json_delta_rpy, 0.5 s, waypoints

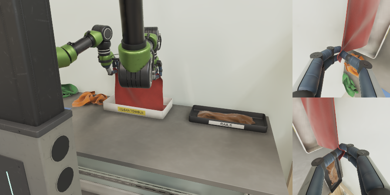R 605 -121 221, 72 0 -70, 69 0 72, 0, tips 0 -6 146, 12 4 147, -12 6 147. L 605 117 221, 71 0 -70, -70 0 -71, 0, tips 0 4 143, 12 -7 145, -12 -5 145. Base. Camera -507 -501 566, 86 34 -37, 37 -93 0

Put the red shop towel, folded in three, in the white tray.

{"right": {"position": {"x": 87.3, "y": -0.7, "z": -87.0}, "rotation": {"roll": 0.2, "pitch": 6.9, "yaw": 0.0}, "thumb": {"thumb_x": 0.0, "thumb_y": 17.5, "thumb_z": -9.0}, "index": {"index_x": 0.0, "index_y": -14.3, "index_z": -6.8}, "middle": {"middle_x": 0.0, "middle_y": -14.2, "middle_z": -6.4}}, "left": {"position": {"x": 87.2, "y": 0.0, "z": -87.0}, "rotation": {"roll": 0.3, "pitch": 6.8, "yaw": 0.1}, "thumb": {"thumb_x": 0.0, "thumb_y": -9.3, "thumb_z": -4.6}, "index": {"index_x": 0.0, "index_y": 7.6, "index_z": -3.1}, "middle": {"middle_x": 0.0, "middle_y": 8.1, "middle_z": -3.6}}, "base": {"forward": 0.1, "left": 0.1, "turn_left": 0.0}}
